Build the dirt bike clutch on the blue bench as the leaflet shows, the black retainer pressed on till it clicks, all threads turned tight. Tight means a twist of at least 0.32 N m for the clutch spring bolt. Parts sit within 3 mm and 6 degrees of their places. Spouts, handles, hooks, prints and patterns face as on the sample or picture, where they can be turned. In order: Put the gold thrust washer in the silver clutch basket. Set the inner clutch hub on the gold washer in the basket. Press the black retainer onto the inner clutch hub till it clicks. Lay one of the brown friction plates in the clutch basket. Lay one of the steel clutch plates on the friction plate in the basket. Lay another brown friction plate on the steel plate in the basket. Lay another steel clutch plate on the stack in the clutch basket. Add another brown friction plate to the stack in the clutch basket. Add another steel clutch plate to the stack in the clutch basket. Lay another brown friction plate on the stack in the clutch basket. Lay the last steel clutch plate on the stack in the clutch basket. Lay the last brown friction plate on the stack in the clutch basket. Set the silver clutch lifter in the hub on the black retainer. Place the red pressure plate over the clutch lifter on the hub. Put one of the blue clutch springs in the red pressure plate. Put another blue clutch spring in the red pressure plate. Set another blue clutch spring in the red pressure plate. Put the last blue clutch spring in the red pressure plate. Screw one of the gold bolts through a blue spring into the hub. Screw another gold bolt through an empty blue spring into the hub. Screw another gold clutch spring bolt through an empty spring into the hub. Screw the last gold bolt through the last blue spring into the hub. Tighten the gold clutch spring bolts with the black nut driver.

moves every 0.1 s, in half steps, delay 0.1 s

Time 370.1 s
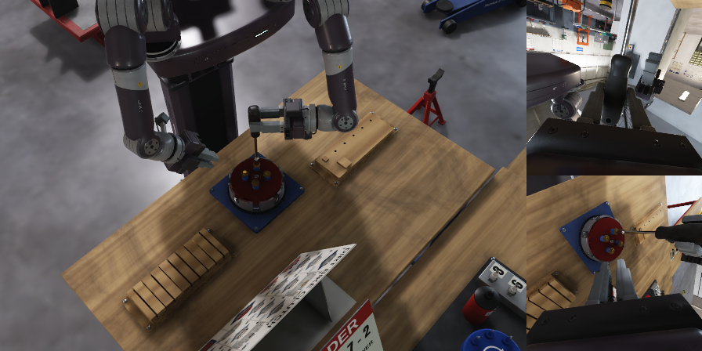C555 R464772453556577532566436538012e429666465 L486758474400503499501500400033e532697508

hold
L501500504
hold
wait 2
L501490490500492500500
L501484473500482500500
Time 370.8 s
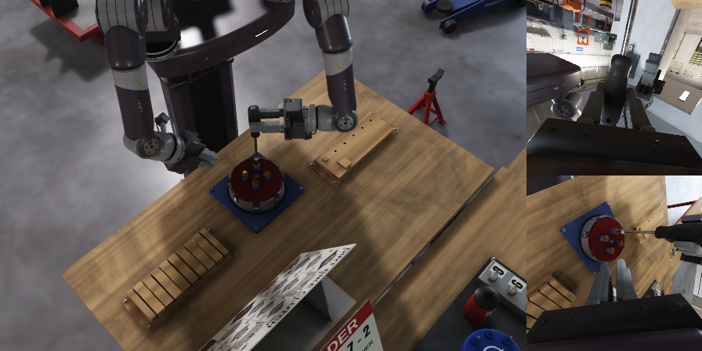C555 R464772453556577532566436538012e429666465 L486758473400503496504500400033e532697508

L499488455500476500500
L499496441499472502500
L499502442499476502500
L500506456500482500500
L501504477500488500500
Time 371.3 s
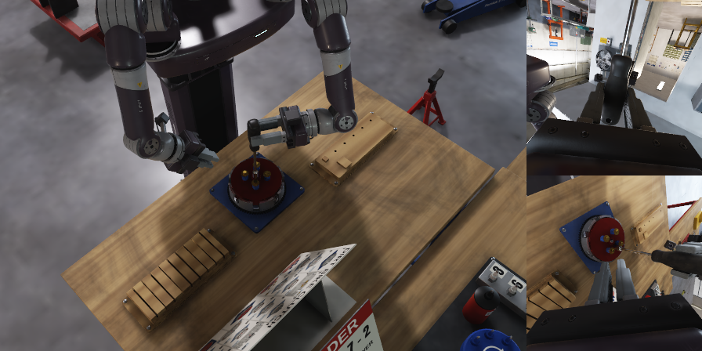C555 R464772453556577532566436538012e429666465 L486757458403502475525500403033e530697507

hold
hold
hold
L499498504
L497500503500504500500
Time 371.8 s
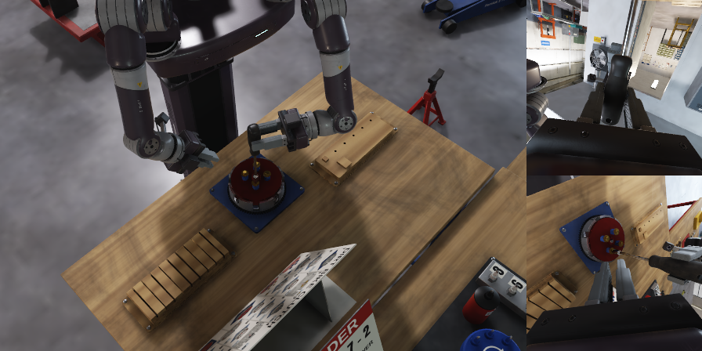C555 R464772453556577532566436538012e429666465 L486757458404502474526500404033e530697507

L497502503501508498500
L499502504
L500504506
L501502504
hold
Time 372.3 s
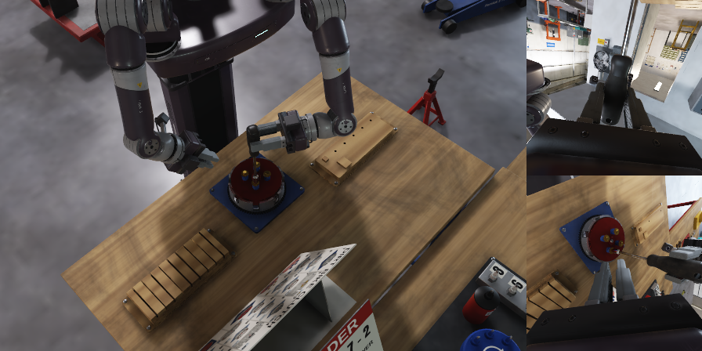C555 R464772453556577532566436538012e429666465 L486758458403503477523500403033e530699507

L499502502
L499504502
hold
L499498502
hold
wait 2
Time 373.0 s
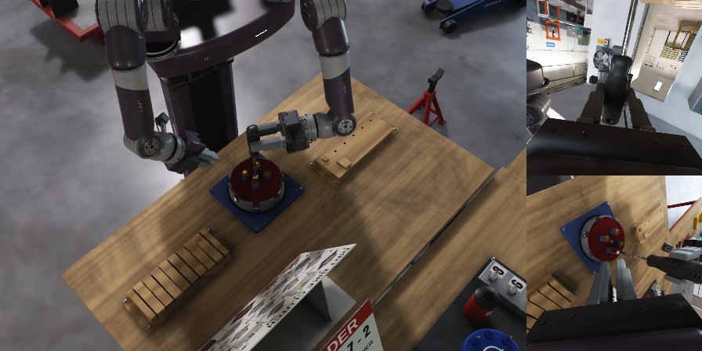C555 R464772453556577532566436538012e430666465 L486758458403503477523501403033e530699507

L501498504
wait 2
L501496504
L501492504
hold
L499494504
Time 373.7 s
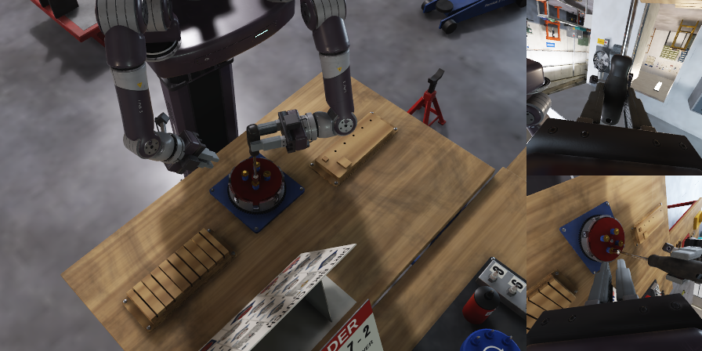C555 R464772453556577532566436538012e429666465 L486758458403504477523500403033e530698507

hold
L501498503
hold
L501500503497500501500
L499502502
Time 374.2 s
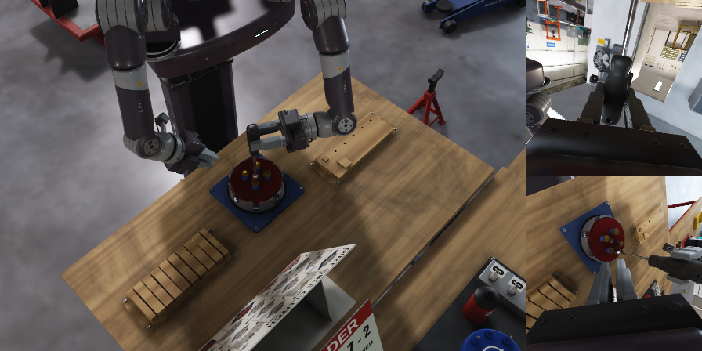C555 R464772453556577532566436538012e429666465 L486758458403503477523500403033e530698507

L499502502
L499502504
hold
L501502503
hold
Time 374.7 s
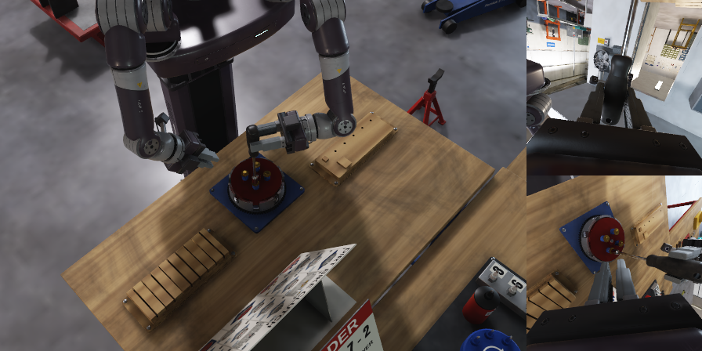C555 R464772453556577532566436538012e429666465 L486759458403503477523500403033e530699507

L501500503
L499500502
L499502502
L501504504
L501506504
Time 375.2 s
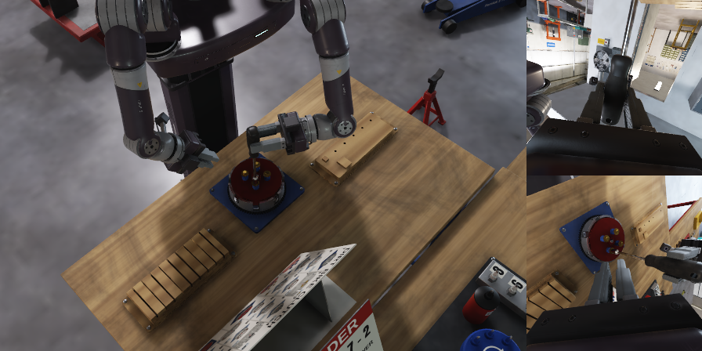C555 R464772453556577532566436538012e429666465 L486760458403503477523500403033e530700506

L499506502
hold
L501498503
L499498502
hold
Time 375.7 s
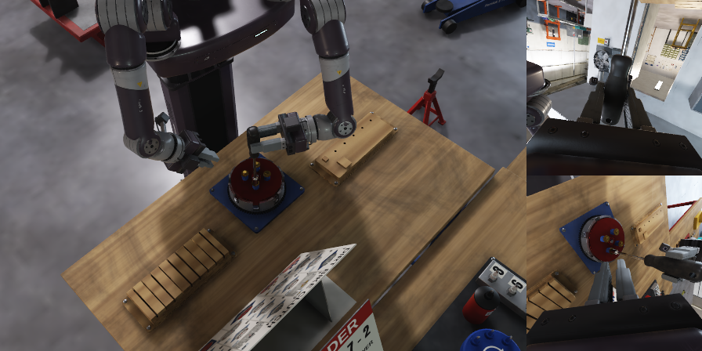C555 R464772453556577532566436538012e430666465 L486760458403503477523500403033e530700506

hold
hold
hold
L501498503500504500500
L501498504500510500500
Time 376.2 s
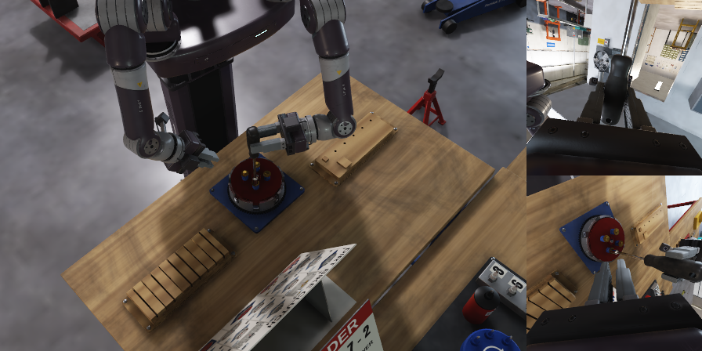C555 R464772453556577532566436538012e429666465 L486760458402503478522500402033e530701506

L501498504498512499500
L501498504498512499500
L501498504500512500500
L501498504498512499500
L501498504498512499500
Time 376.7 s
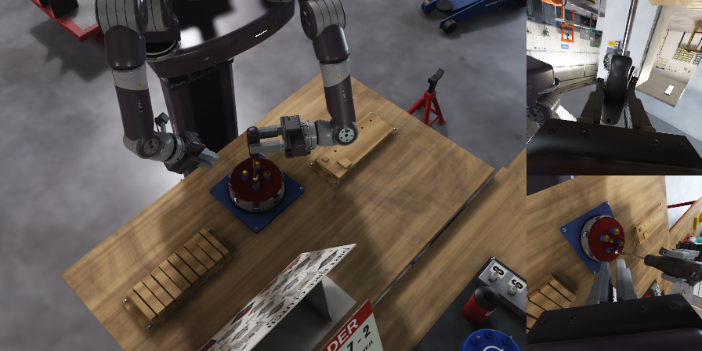C555 R464772453556577532566436538012e429666465 L486760459401503489511500401033e530703504

L501498504498514499500
L501498503500512500500
hold
L501498504498506499500
L501498504498506499500
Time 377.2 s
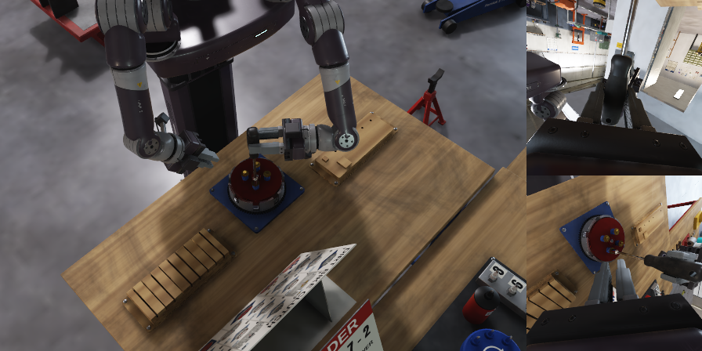C555 R464772453556577532566436538012e429666465 L485760459400503496504500400033e530706503

L501498504498506499500
L501498503500506500500
L501498503500508500500
hold
L501498504497506501500
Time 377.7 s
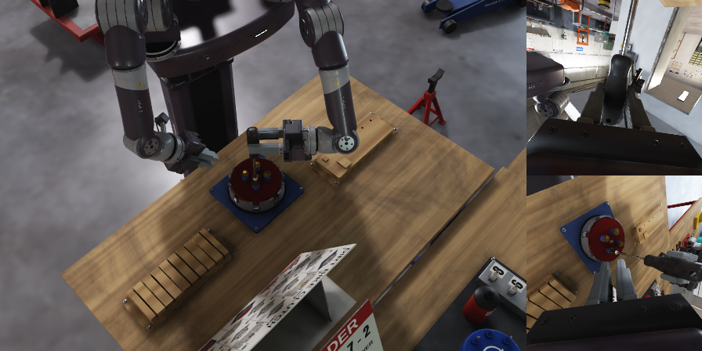C555 R464772453556577532566436538012e429666465 L485760459400503500500500400033e529707502

L501498504498508499500
hold
L501498503500506500500
L502498505497508501500
L501498504498508499500
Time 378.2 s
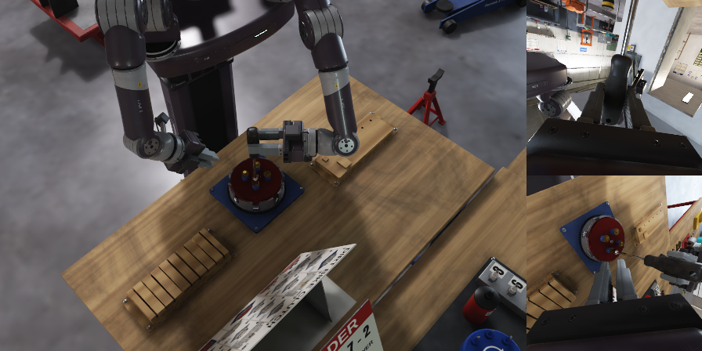C555 R464772453556577532566436538012e429666465 L486760459400503504496500400033e529708502

L501498504498506499500
L501498504498506499500
L501498504498508499500
L501498503500508500500
hold
